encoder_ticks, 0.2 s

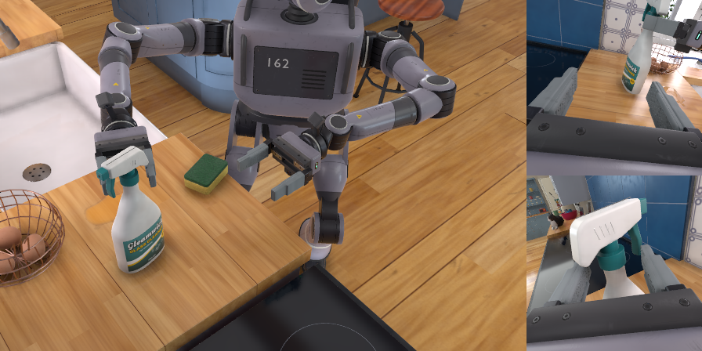R joints 114 38 -116 60 14 4 -82, 752 -274 1126, 93 37 -1, 37 -93 -1, 69. L joints 100 19 -96 79 23 -14 -102, 647 -51 1063, 71 -70 -7, -70 -71 1, 94. Torso joints 250. Camera 1432 -5 1791, -74 -4 -68, -9 100 4
3342,2480,724,2728,2207,2097,1115,69,3184,2268,958,2943,2309,1885,883,94,250

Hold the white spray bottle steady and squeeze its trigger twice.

3337,2482,730,2730,2205,2095,1113,80,3184,2268,958,2943,2309,1885,883,94,250
